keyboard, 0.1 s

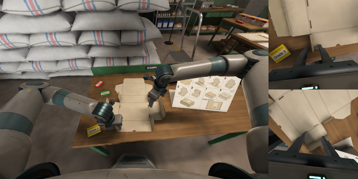R 134 530 353, 0 99 11, 65 -8 76, 70. L -122 636 216, 7 100 7, 100 -7 1, 46. Base. Head 0 49. Camera 673, 0 75 66, 100 0 0

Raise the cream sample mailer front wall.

R> a1 s1 q1 L> d1
